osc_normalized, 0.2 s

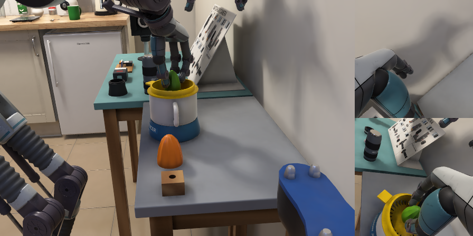R 537 -90 156, -1 3 -100, 41 91 3, 29, tips 22 32 153, 30 82 155, 6 82 155. L 637 88 312, 0 0 -100, -100 0 0, 119, tips 22 14 152, 30 -130 154, 6 -130 154. Camera 678 -904 399, -14 91 -40, 99 14 -4

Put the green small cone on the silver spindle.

[0.004, -0.002, -0.010, 0.000, 0.000, 0.000, 0.76, 0.000, 0.000, 0.000, 0.000, 0.000, 0.000, 0.000, 0.000, 0.000, 0.000, 0.000, 0.000, 0.000, 0.000, 0.000, -1.00, 0.000, 0.000, 0.000, 0.000, 0.000, 0.000, 0.000, 0.000, 0.000]
